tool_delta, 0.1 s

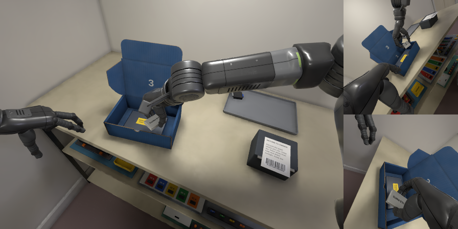R -44 411 363, 0 100 0, -68 0 73, 35, tips 16 21 124, 24 71 126, 6 71 125, -10 43 56, -22 41 51. L -297 392 263, 11 99 8, -74 14 -66, 96, tips 15 12 123, 24 -106 124, 7 -107 125, -10 -40 66, -22 -39 60. Base. Head -13 42. Camera 524, 2 73 68, 100 -2 0

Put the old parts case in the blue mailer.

R530556499499499509486t501514498i499492498m500493498r500500500l500500500 L500500500500500500500t500500500i500499500m500500500r500499499l500500499 B500500500
